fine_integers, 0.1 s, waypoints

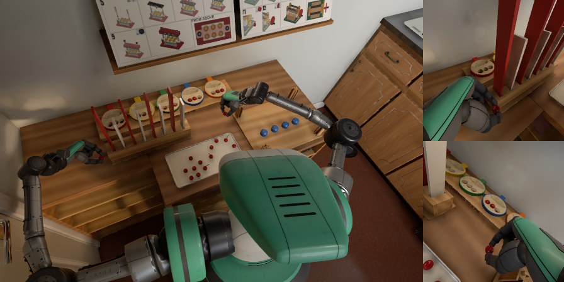R 586 -76 85, -8 12 -99, 90 44 -1, 5, tips 15 32 124, 16 60 126, 6 45 65, -10 42 58, -22 42 53. L 451 446 104, -9 -60 -79, -99 10 4, 5, tips 15 -33 124, 16 -61 125, 6 -45 65, -10 -41 58, -22 -41 53. Base. Camera -6 211 923, 47 -20 -86, -24 -97 9
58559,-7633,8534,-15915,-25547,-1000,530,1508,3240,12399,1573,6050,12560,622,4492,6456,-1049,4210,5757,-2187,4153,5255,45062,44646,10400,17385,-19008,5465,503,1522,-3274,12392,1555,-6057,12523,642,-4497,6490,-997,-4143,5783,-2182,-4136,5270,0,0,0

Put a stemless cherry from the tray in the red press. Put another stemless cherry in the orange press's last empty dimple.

63696,-7212,8278,-16980,-24996,-1127,0,1582,3921,12230,1630,5505,12330,617,4489,6440,-1018,4193,5770,-2141,4108,5284,52741,46223,10210,17518,-19004,5413,0,1518,-3896,12227,1649,-5379,12330,636,-4501,6486,-948,-4003,5935,-2100,-3995,5366,44,3,-8
